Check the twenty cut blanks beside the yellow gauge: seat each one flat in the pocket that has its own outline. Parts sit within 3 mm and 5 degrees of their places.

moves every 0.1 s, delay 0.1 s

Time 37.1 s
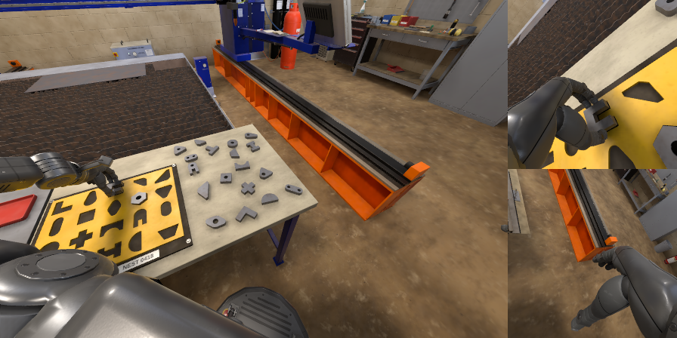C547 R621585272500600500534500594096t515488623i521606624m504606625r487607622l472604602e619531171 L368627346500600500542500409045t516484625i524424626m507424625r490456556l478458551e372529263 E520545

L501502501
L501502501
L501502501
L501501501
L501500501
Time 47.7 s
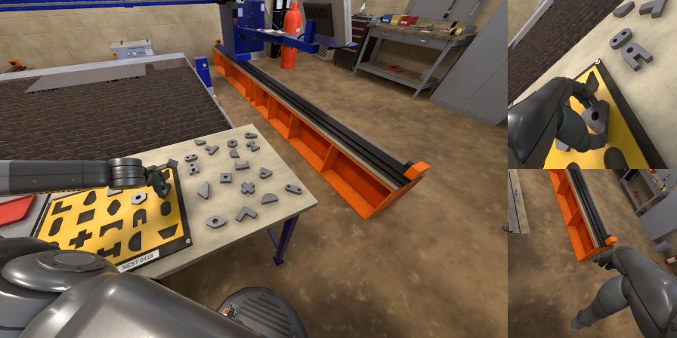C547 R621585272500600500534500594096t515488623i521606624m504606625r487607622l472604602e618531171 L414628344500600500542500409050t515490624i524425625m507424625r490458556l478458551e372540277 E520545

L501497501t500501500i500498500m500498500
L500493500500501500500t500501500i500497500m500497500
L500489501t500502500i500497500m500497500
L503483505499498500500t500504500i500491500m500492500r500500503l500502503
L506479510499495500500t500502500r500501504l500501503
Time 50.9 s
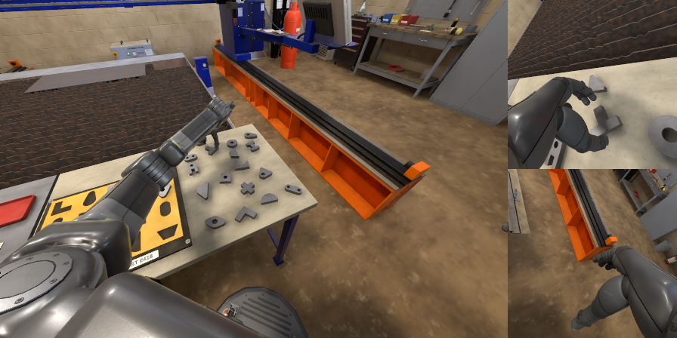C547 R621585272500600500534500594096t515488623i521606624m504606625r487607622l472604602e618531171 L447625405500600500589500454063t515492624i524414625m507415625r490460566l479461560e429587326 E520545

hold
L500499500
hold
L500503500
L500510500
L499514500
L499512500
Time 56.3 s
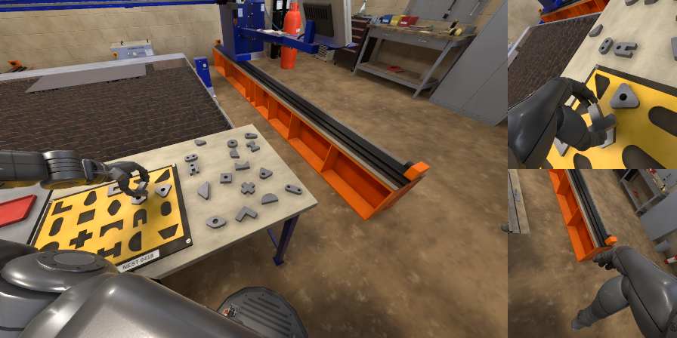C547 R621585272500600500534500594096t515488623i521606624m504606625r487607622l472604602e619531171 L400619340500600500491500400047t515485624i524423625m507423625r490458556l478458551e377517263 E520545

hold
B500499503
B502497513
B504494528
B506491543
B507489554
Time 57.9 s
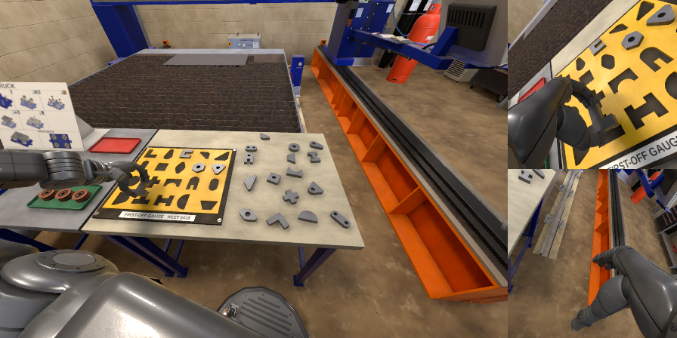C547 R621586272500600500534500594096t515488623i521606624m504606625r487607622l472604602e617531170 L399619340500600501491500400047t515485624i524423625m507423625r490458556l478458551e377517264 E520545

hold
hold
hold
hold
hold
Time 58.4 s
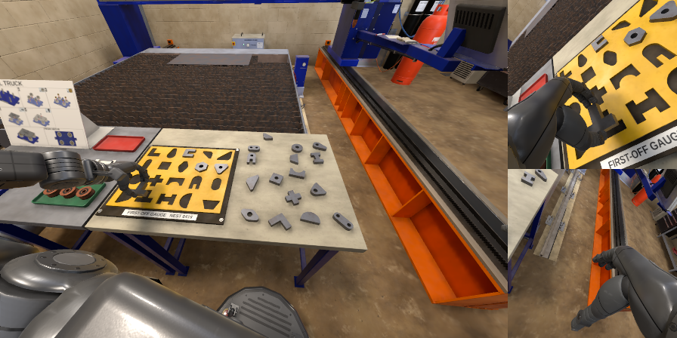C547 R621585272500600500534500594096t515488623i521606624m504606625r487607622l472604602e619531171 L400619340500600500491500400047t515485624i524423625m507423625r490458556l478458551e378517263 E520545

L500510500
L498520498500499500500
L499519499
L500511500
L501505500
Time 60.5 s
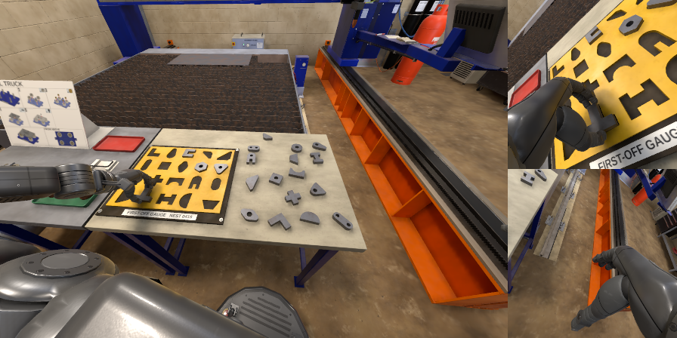C547 R621585272500600500534500594096t515488623i521606624m504606625r487607622l472604602e618531172 L399628340500600501491501400047t514485624i524423625m506423626r490457556l478458551e372527263 E520545

hold
L500500500
L500499500500499500500
L501499500
L502499500
L502501500t502484498
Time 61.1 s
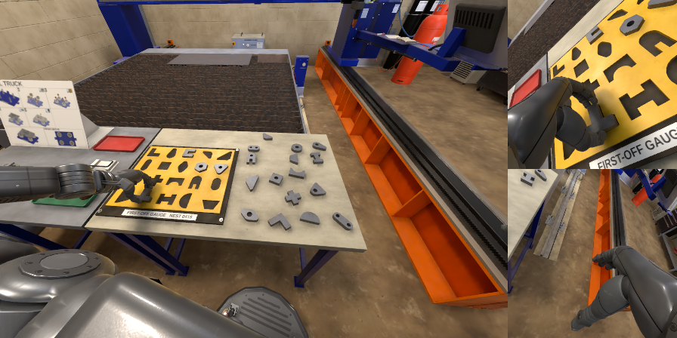C547 R621585272500600500534500594096t515488623i521606624m504606625r487607622l472604602e619531171 L399628339500600501492501400047t514485624i524423625m506422626r490457556l478458551e372527263 E520545

L501501501
hold
L501499501
hold
L501499501
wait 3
Le498506496
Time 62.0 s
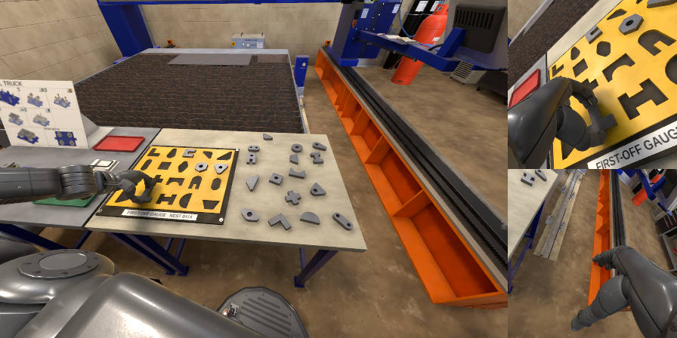C547 R621585272500600500534500594096t515488623i521606624m504606625r487607622l472604602e619531171 L399629339500600501492501400047t515485624i524423625m506423626r490457556l478458551e372528263 E520545

Le496510492
Le495512491
Le496511492
L501500501t501492499i500503500m500504499
L501500501499501500500t500501500i500499500m500499500
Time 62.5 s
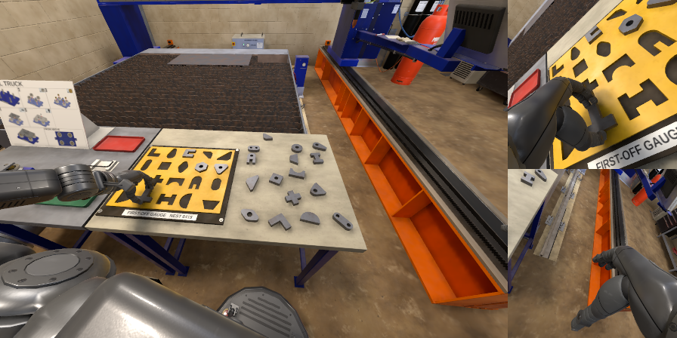C547 R622585272500600500534500594096t515488623i521606624m504606625r487607622l472604602e619531171 L400629339500600501492501400047t515485624i524423625m506423626r490457556l478458551e370533259 E520545

hold
L501499500t500501500i500498500m500498500
L501496501t500502500i500498500m500497500
L501491501500499500500t500503500i500497500m500496500e501497495
L503485502500502500500t500503500i500497500m500496500r500502503l500501501
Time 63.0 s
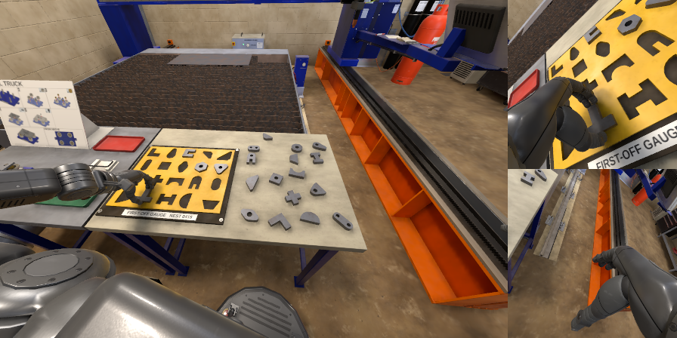C547 R621585272500600500534500594096t515488623i521606624m504606625r487607622l472604602e619531171 L400628339500600500491500400052t514487624i524420625m506420626r490457556l478458551e370532260 E520545

L506479504500507500500r500502506l501502505
L516480509500512500500i500498500r500502506l500502504
L527485515500516500500t501500500i500499500r500500503l501502506
L538492520500519500500r500500502
L544497524500520500500r500500502l501501504e500513530
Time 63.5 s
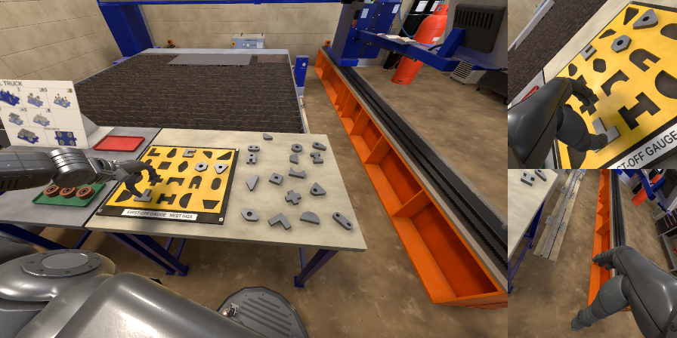C547 R621585272500600500534500594096t515488623i521606624m504606625r487607622l472604602e619531172 L406619343500600500476500403059t515490624i524417625m506416626r490460562l478460556e374524264 E520545

L548500526500520500500r500500502
L549500527500519500500r500500502
L549500526500519500500r500500502
L549499527500519499500
L550499527500519499500
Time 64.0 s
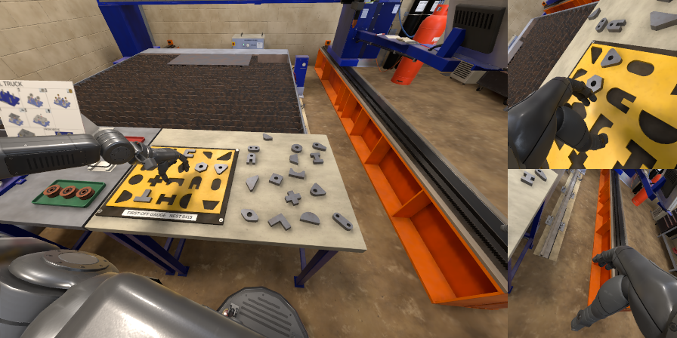C547 R621586272500600500534500594096t515488623i521606624m504606625r487607622l472604602e618531171 L430619355500600500444499417058t515490624i524417625m506416626r490460565l479461559e372541279 E520545

L550500527500519500500
L550500527501519500500
L551500527501520500500
L552500527500520500500
L551500526500519500500
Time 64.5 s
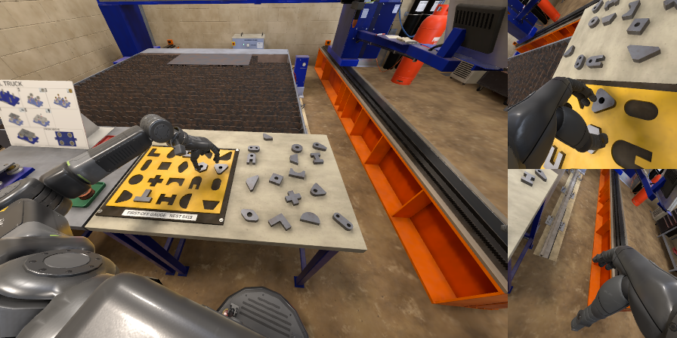C547 R621585272500600500534500594096t515488623i521606624m504606625r487607622l472604602e618531171 L456619369500600500419500442058t515490624i524417625m506416626r490460566l479461560e386581298 E520545

L550500526500519500500
L550499526501520500500
L547499525501520500500
L541499522501519500500
L534502518501518500500
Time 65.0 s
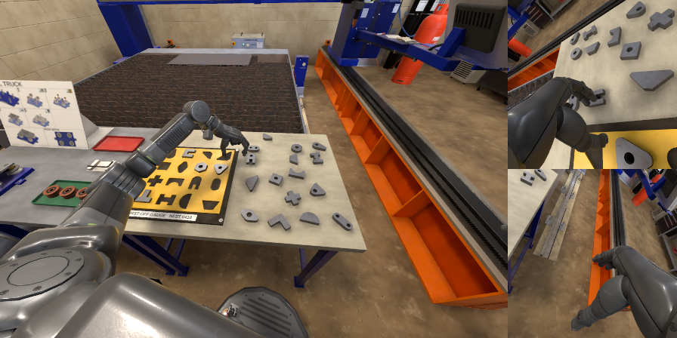C547 R621586272500600500534500594096t515488623i521606624m504606625r487607622l472604602e618531171 L481619382500600499403500474058t515490624i524417625m506416626r490460566l479461560e414590319 E520545

L527506514501517500500
L518509510501515500500
L512510506500512500500
L506510503500508500500
L503509502501505500500
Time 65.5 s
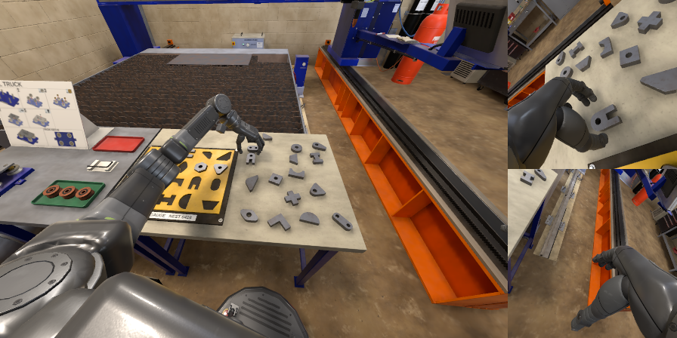C547 R621586272500600500534500594096t515488623i521606624m504606625r487607622l472604602e618531171 L494623389500600500400500503058t515490624i524417625m506416626r490460566l479461560e433586327 E520545

L500506501
hold
hold
hold
L499500500
hold
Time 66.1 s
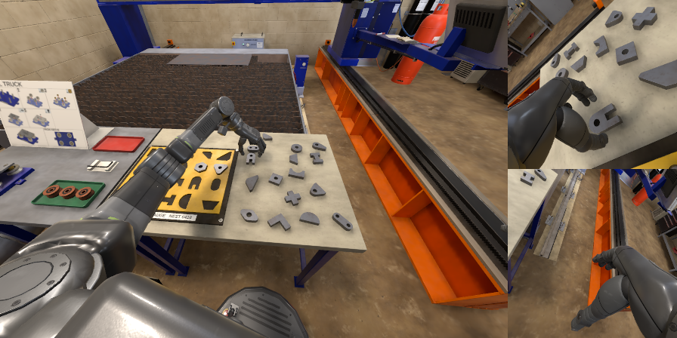C547 R621586272500600500534500594096t515488623i521606624m504606625r487607622l472604602e618531171 L495626389500600500400500507058t515490624i524417625m506416626r490460566l479461560e436586328 E520545

hold
L498499499
hold
hold
L499500500t500499500i500501500m500501500
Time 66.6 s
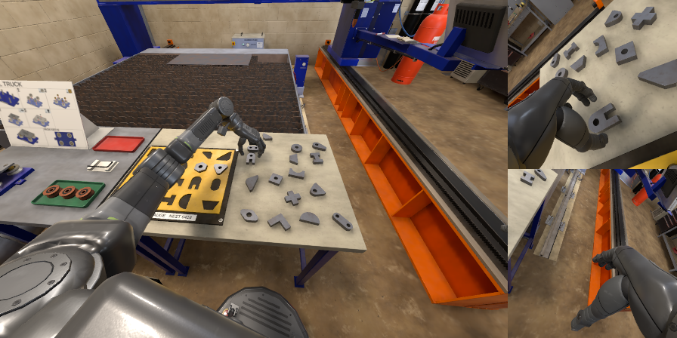C547 R621586272500600500534500594096t515488623i521606624m504606625r487607622l472604602e618531171 L495626389500600500400500507058t515490624i524417625m506416626r490460566l479461560e435586327 E520545

L499507501
L499513501499501500500t500494500i500503500m500503499
L499513500t500498500
L500509499t500497500
L499505500t500492499i500505500m500505500r500500499l500499499
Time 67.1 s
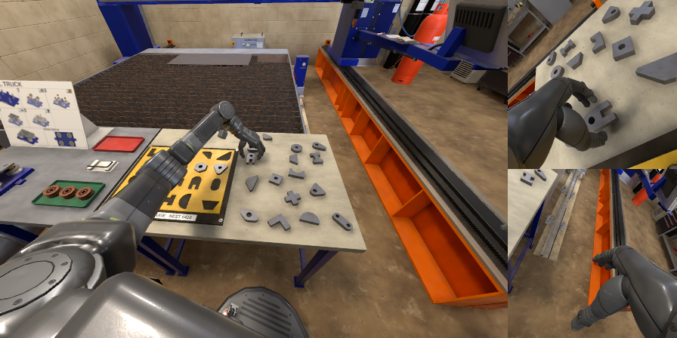C547 R621586272500600500534500594096t515488623i521606624m504606625r487607622l472604602e618531171 L495630389500600499400500508052t515486624i524420625m506419625r490460566l479461560e437587327 E520545

Lt500499500i500501500m500500501r500500501l500499500
Lt500493500i500504500m500503500r500500499l500500499
Lt500503500i500499500m500499500r500500501l500500501
hold
Lm500499500
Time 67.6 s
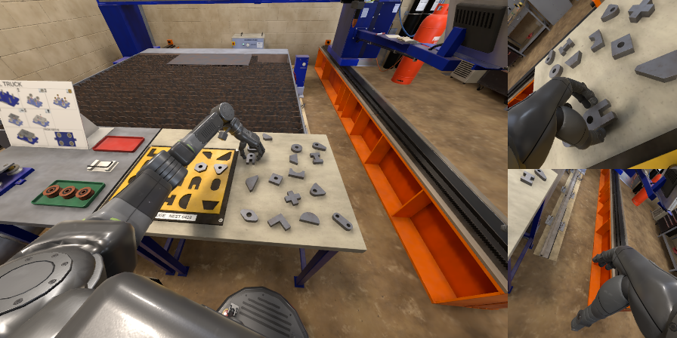C547 R621586272500600500534500594096t515488623i521606624m504606625r487607622l472604602e618531171 L495631390500600500400500508045t515482624i524423625m506421625r490460566l478461559e437588327 E520545

Lt500497500i500503500m500503500
Lt500495500i500505500m500505500
Li500505500
Lt500496500i500505500m500505500
Lt500497500i500505500m500505500
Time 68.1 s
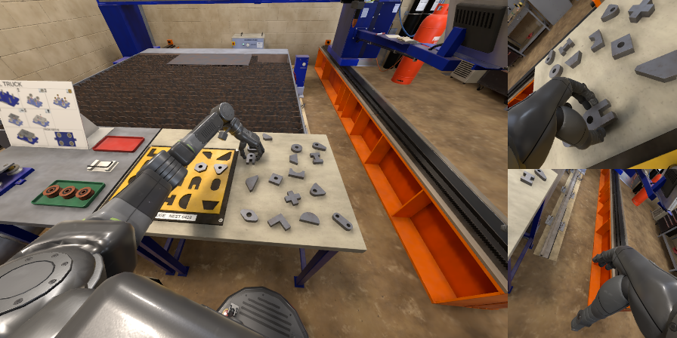C547 R621586272500600500534500594096t515488623i521606624m504606625r487607622l472604602e618531171 L495631390500600500400500508039t515480624i524426625m506426625r490460566l478461560e437588327 E520545

Lt500497500i500502500
Lt499500500m501500500
Lt500494499i500503499m500502499r500500499l501500499
Lt501488497i499506498m500505498r500500497l501500497
Lt501484497i499508499m499507498
L499498499i499507499r500500497l501500497
L500494499i499508499m500507498r500500497l501500497
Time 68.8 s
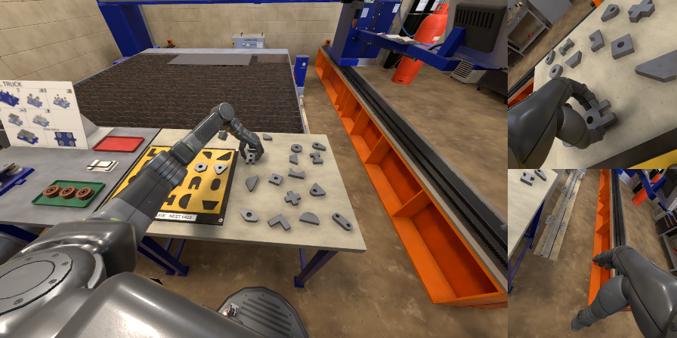C547 R621586272500600500534500594096t515488623i521606624m504606625r487607622l472604602e618531171 L495631390499600500400500508034t515477624i524429625m506429625r490460564l479461558e437588327 E520545

L499489499r500500497
L496481498r500500497l500500498
L490476494r500500497l500500498
L480475487
L469479480t502485497r500499498l500499498
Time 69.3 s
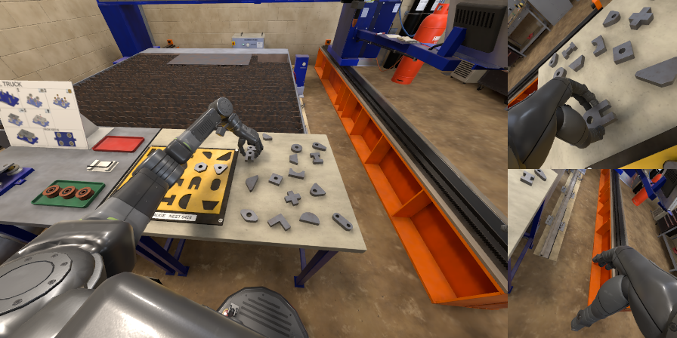C547 R621586272500600500534500594096t515488623i521606624m504606625r487607622l472604602e618531171 L493625388499600500400500508034t515477624i524429626m506429625r490460560l479461554e434587327 E520545

L459487474500500499500e451504483
L453493471
L450497469r500499499l500499499
L450498468
L451499468
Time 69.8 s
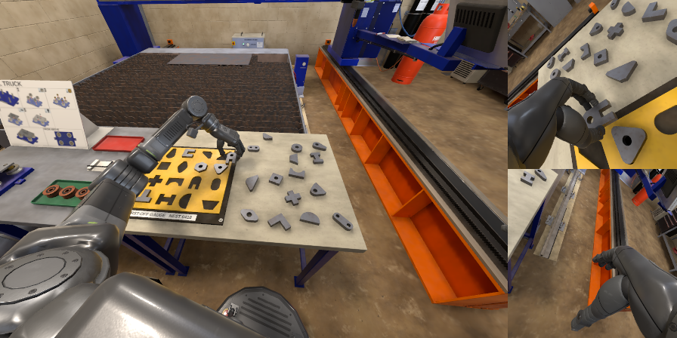C547 R621585272500600500534500594096t515488623i521606624m504606625r487607622l472604602e618531171 L473619375500600501400500508033t516477624i524429626m506429625r490459558l479459552e410588317 E520545

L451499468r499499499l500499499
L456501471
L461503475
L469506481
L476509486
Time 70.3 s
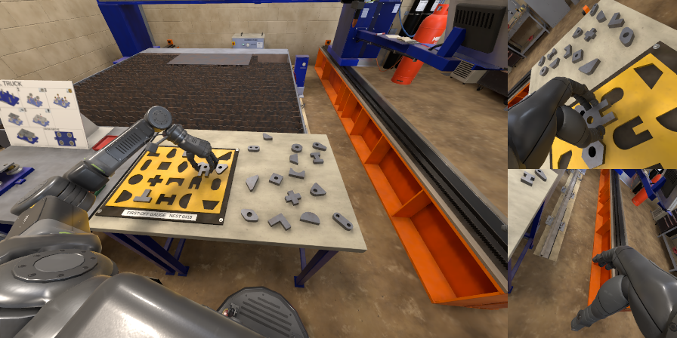C547 R621585272500600500534500594096t515488623i521606624m504606625r487607622l472604602e618531171 L450620360500600500400500508033t516477624i524429626m506429625r490458556l478458551e388583300 E520545

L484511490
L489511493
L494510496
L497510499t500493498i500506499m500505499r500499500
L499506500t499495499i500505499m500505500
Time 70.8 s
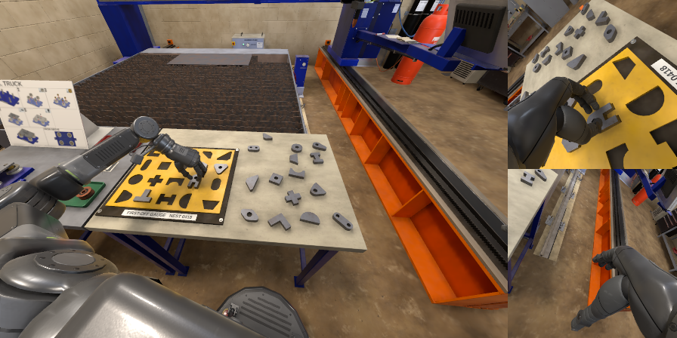C547 R621585272500600500534500594096t515488623i521606624m504606625r487607622l472604602e618531171 L441625355500600500400500508013t517464622i523436624m506435623r490458556l478458551e381579293 E520545

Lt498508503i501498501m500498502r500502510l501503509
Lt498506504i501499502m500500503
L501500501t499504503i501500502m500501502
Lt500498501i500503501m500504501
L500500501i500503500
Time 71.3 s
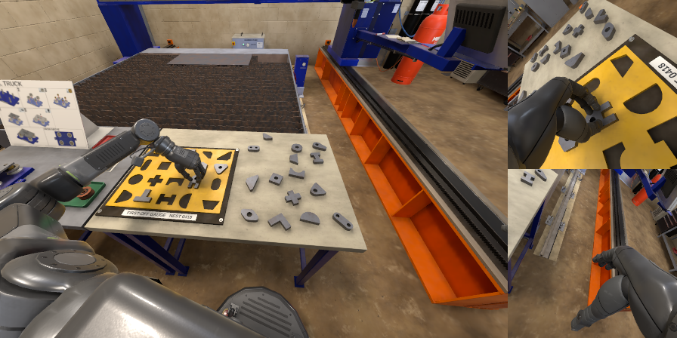C547 R621585272500600500534500594096t515488623i521606624m504606625r487607622l472604602e618531171 L441626355500600500400500508014t515466624i524438626m506437625r490460566l479461559e381579293 E520545

L500497501t500508500i500494500m500494500
L500492501t500517499i500487499m500488499
L503485500500501500500t500520500i500482500m500483500
L507480500500502500500i500486500m500487500
L516483501500504500500m500492500
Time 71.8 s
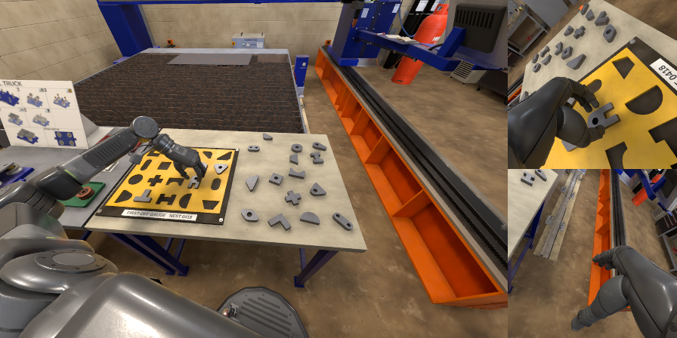C547 R621585272500600500534500594096t515488623i521606624m504606625r487607622l472604602e618531171 L441623354500600500400500508037t515480624i524428625m506428625r490460566l479461560e381578293 E520545

L527491501500505500500
L537498501500505500500
L545500502500506500500
L548500502500506500500
L549499501500506500500
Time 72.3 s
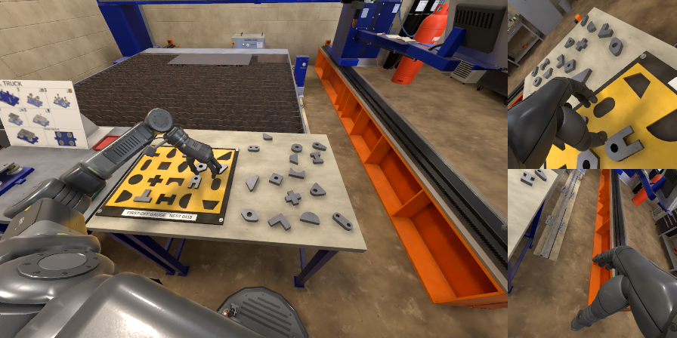C547 R621585272500600500534500594096t515488623i521606624m504606625r487607622l472604602e618531171 L456619355500600500401500517051t515486625i524420626m506420625r490460566l479461560e389585301 E520545

L549499501500505500500
L549499501500505500500
L545500501500505500500
L540500501500506500500
L534502501500506500500
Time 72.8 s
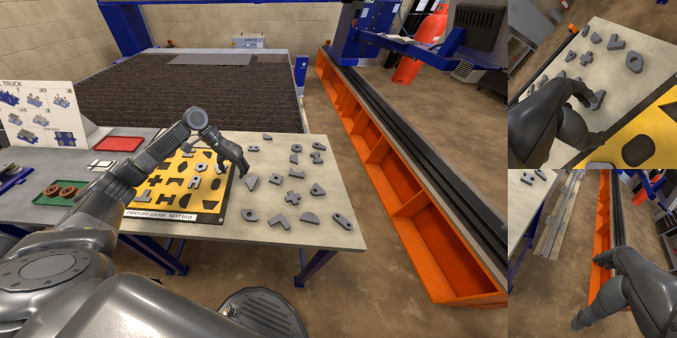C547 R621585272500600500534500594096t515488623i521606624m504606625r487607622l472604602e618531171 L481619355500600500404500527051t515486625i524420626m506420625r490460566l479461560e407592313 E520545

L527505501501505500500
L519509500501504499500
L512511500500504499500
L506511500
L503510500500501500500
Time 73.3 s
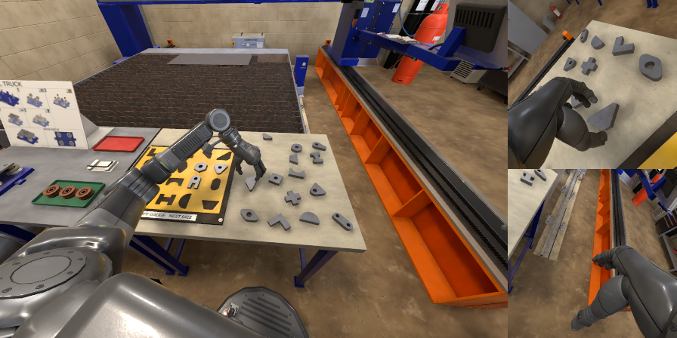C547 R621586272500600500534500594096t515488623i521606624m504606625r487607622l472604602e618531171 L494622355500600500406500535051t515486625i524420626m506420625r490460566l479461560e418595318 E520545

L501507500
hold
hold
L499501500
L499507500
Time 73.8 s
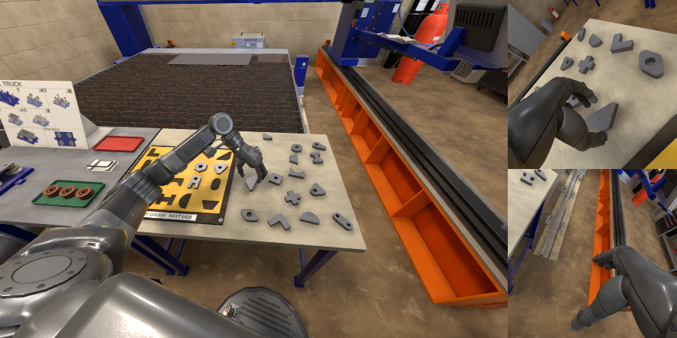C547 R621586272500600500534500594096t515488623i521606624m504606625r487607622l472604602e618531171 L495625355500600500407500536051t515486625i524420626m506420625r490460566l479461560e419596318 E520545

L499513501
L499514501
L500510500
L500505500
hold
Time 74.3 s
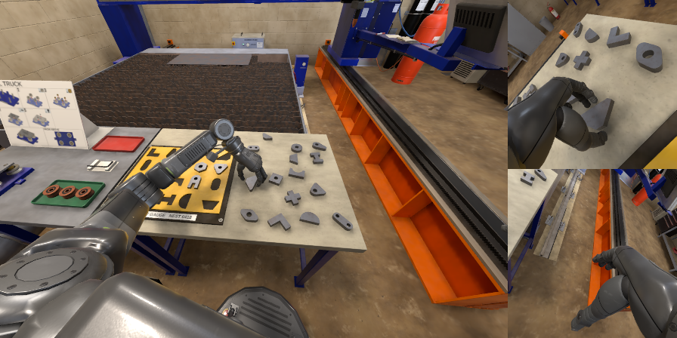C547 R621586272500600500534500594096t515488623i521606624m504606625r487607622l472604602e618531171 L495631355500600500407500536051t515486625i524420626m506420625r490460566l479461560e419598317 E520545

hold
L499499500
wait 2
Lt500496500i500503500m500503500
Lt500494500i500505500m500505500
Li500505500
Lt500495500i500505500m500505500
Lt500496500i500506500m500505500
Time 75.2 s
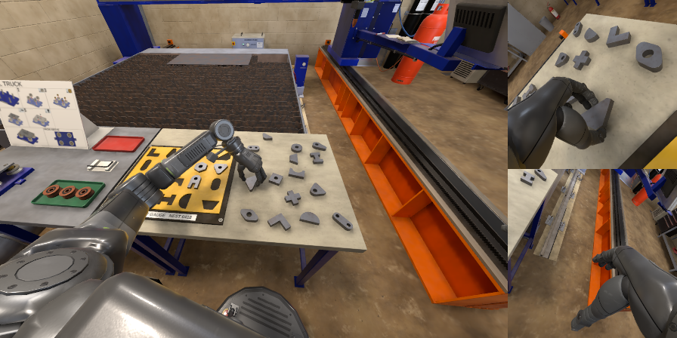C547 R621586272500600500534500594096t515488623i521606624m504606625r487607622l472604602e618531171 L495631355500600500407500536041t515481625i524425626m506425625r490460566l479461560e419598316 E520545

Lt500496500i500506500m500505500
Lt500499500i500501500m500501500
Lt500492498i499503499m500502499r500500499l500500499
Lt501486497i499505498m500504498r500500497l500500497
Lt501483496i499508498m500507498l501500497
Lr500500497
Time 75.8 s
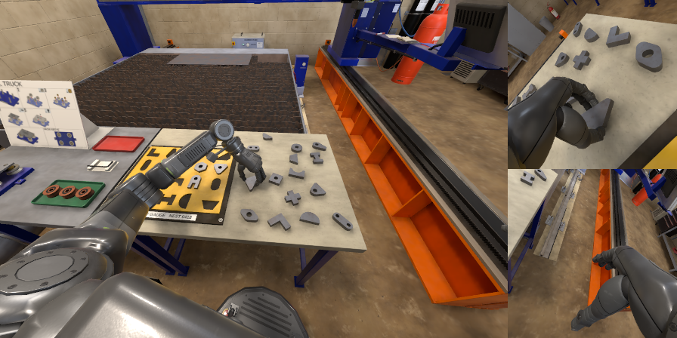C547 R621586272500600500534500594096t515488623i521606624m504606625r487607622l472604602e618531171 L495631355500600500407500536036t515478624i524428625m506428625r490460564l479461558e419598316 E520545

L500494500i499509498m500508498r500500497l501499497
L500489500
L499481501500496500500r500500497
L498476502500491500500r500499497l500500498
L496475504500485500500
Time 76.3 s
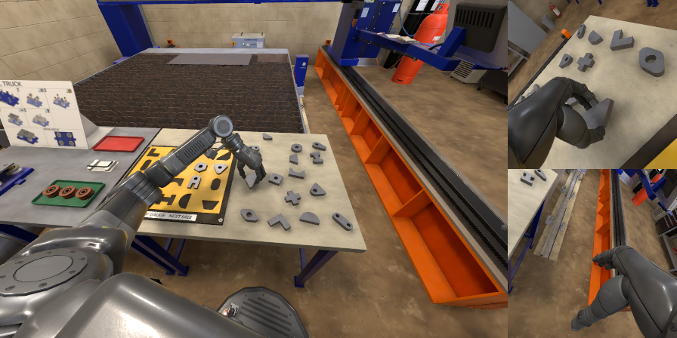C547 R621586272500600500534500594096t515488623i521606624m504606625r487607622l472604602e618531171 L495626355499600500405500533035t515478624i524428625m507428625r490460560l479460554e419597317 E520545

L495479506500482499500r500499497l500500498e486492498
L493486508500481499500
L492493509500481500500
L491497510500481500500i499508499r500499499l500499499
L491498510500481500500
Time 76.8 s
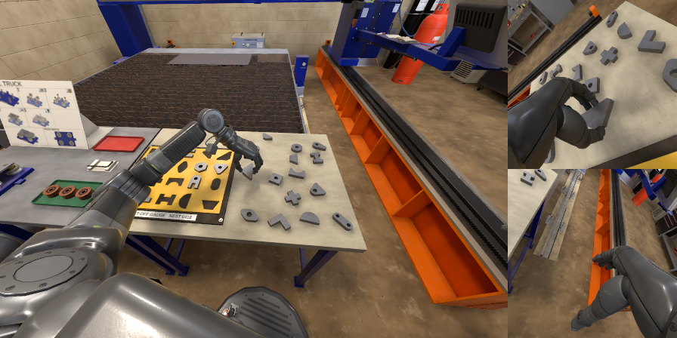C547 R621585272500600500534500594096t515488623i521606624m504606625r487607622l472604602e618531171 L492619359500600500400500501035t515478624i524428625m507428625r490459557l479460552e413594316 E520545

L492499509500481500500
L492499510500481500500r500499499l500499499
L492499510501481500500
L492499510501481500500
L492499509500481500500
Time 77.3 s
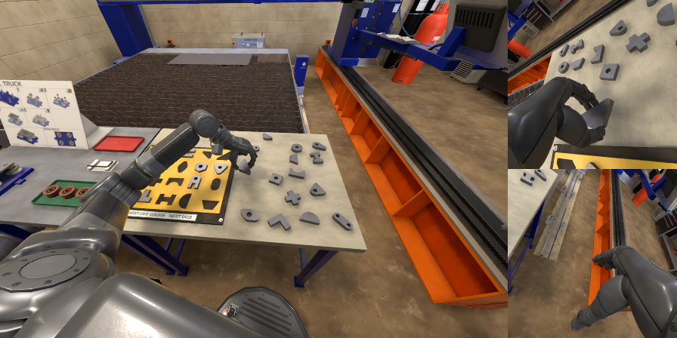C547 R621585272500600500534500594096t515488623i521606624m504606625r487607622l472604602e618531171 L488619364500600500406500467035t515478624i524428626m507428625r490457556l478458550e408594313 E520545

L492498510500482500500
L492499510500482500500
L491499510500481500500
L491499509500481500500
L492498509501481500500
